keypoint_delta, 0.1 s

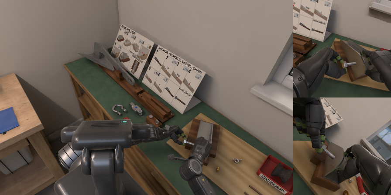R 288 851 541, 43 80 42, 30 -57 77, 28, tips 15 17 124, 15 75 125, 6 45 63, -10 43 56, -22 42 51. L 202 855 579, 71 65 -29, -37 -1 -93, 9, tips 15 -30 124, 15 -64 126, 7 -45 63, -10 -43 56, -22 -42 51. Base. Camera 941, 1 69 73, 100 -1 0

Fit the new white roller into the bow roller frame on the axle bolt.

R500500500504491511495507488t502521496i503481496m500499501r500500500l501499500 L522500491504500508497500491t502485496i502514496m500500500r500500500l500500500 B500500500
